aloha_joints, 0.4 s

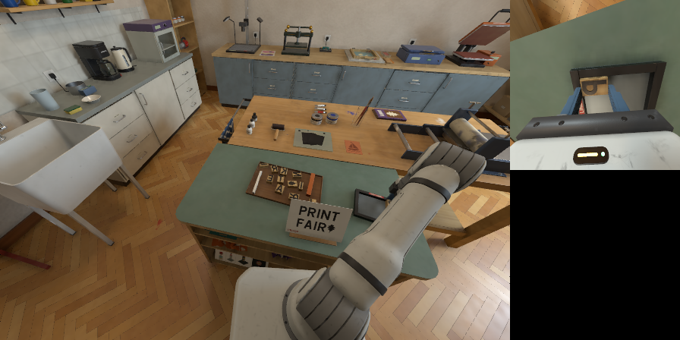R joints 46 59 73 0 47 -116, 518 -479 33, 1 0 -100, -93 36 0, 49. Torso joints 538. Base. Camera 4 154 769, 69 4 -73, 6 -100 0
[0.809, 1.037, 1.278, 0.005, 0.823, -2.020, 0.45, 0.538, 0.000, 0.000, 0.000]

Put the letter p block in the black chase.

[0.809, 1.037, 1.277, 0.005, 0.825, -2.021, 0.58, 0.538, 0.000, 0.000, 0.000]
